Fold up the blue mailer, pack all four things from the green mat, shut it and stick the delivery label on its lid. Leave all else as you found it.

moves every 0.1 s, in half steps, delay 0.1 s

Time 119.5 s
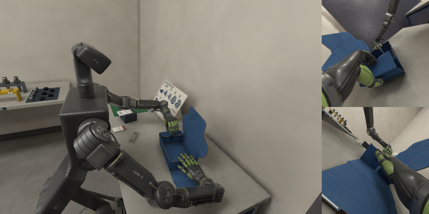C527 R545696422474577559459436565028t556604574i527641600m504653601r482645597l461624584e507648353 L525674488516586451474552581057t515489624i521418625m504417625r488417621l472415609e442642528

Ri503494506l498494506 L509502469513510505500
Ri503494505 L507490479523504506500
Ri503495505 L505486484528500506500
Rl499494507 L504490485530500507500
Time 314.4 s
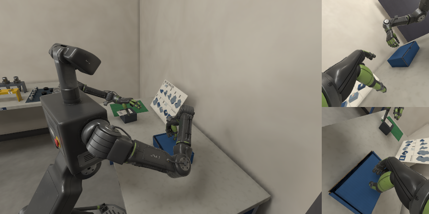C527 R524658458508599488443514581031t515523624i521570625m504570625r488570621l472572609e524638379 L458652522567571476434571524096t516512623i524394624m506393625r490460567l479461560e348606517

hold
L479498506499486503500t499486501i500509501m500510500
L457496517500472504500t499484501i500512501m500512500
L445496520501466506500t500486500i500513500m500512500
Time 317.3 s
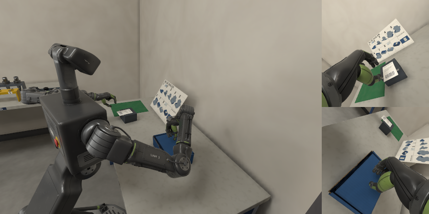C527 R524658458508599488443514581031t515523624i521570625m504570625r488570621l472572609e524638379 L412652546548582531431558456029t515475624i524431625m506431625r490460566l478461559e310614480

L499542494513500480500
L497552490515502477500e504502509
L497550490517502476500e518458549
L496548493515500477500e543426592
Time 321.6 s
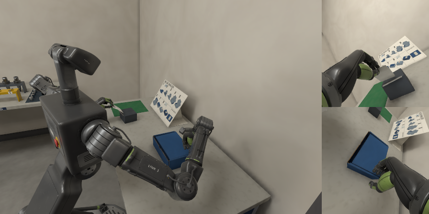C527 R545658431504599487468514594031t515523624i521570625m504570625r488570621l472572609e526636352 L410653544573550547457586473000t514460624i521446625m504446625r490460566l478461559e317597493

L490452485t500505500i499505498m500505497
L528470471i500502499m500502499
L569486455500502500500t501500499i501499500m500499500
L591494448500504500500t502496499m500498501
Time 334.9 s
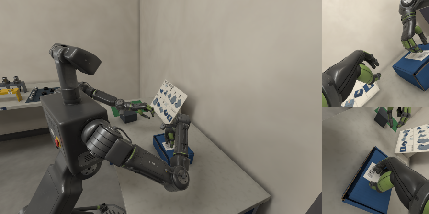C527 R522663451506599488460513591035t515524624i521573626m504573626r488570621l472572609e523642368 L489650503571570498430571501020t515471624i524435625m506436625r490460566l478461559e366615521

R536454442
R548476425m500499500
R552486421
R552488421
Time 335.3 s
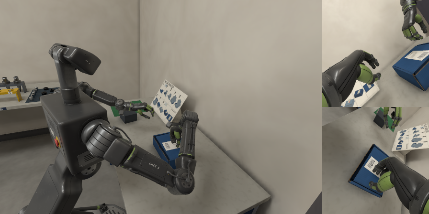C527 R531656437506599488460513591032t515523624i521571626m504570625r488570621l472572609e525638356 L489650503571570498430571501020t515471624i524435625m506436625r490460566l478461559e366615521

R550486421
R549486422
R549486422
R536490442
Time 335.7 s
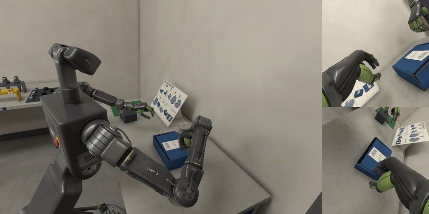C527 R543653418506599488460513591032t515523624i521571626m504570625r488570621l472572609e524632342 L489650503571570498430571501020t515471624i524435625m506436625r490460566l478461559e366615521

R515496472
R502498495
hold
hold
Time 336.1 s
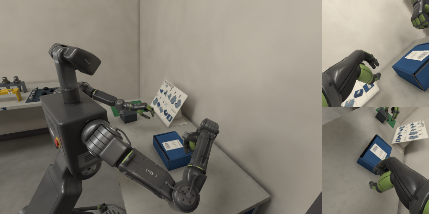C527 R545653417506599488460513591032t515523624i521571626m504570625r488570621l472572609e524631340 L489650503571570498430571501020t515471624i524435625m506436625r490460566l478461559e366615521

hold
hold
hold
hold
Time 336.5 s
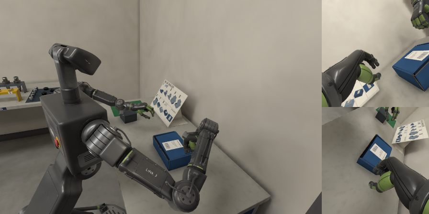C527 R544653416506599488460513591032t515523624i521571626m504570625r488570621l472572609e524631340 L489650503571570498430571501020t515471624i524435625m506436625r490460566l478461559e366615521

hold
hold
hold
hold
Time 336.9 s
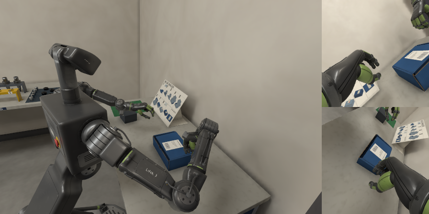C527 R544653417506599488460513591032t515523624i521571626m504570625r488570621l472572609e524631340 L489650503571570498430571501020t515471624i524435625m506436625r490460566l478461559e366615521

done
